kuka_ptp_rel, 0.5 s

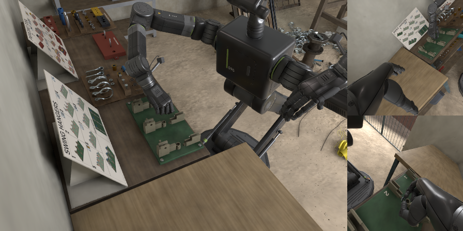R joints 119 38 -111 96 138 -59 -50, 464 -83 55, -14 -2 -99, -6 100 -1, 4, tips 18 33 107, 19 59 108, 6 44 67, -10 41 60, -21 40 54. L joints 127 81 -55 109 114 -108 11, 326 367 311, 0 0 -100, -87 49 0, 96, tips 15 12 123, 21 -106 124, 4 -106 125, -13 -107 122, -28 -104 102. Torso joints 173. Base. Camera 999 546 861, -48 -52 -71, -75 67 2

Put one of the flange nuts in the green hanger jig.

R: PTP_REL {A1 4.62, A2 -11.63, A3 -9.83, A4 2.20, A5 -10.51, A6 22.86, A7 23.10}
R: GRIP(0.1)
L: PTP_REL {A1 0.57, A2 -0.45, A3 0.36, A4 -0.29, A5 0.12, A6 -0.62, A7 0.39}
SET_torso({t1 -2.5})
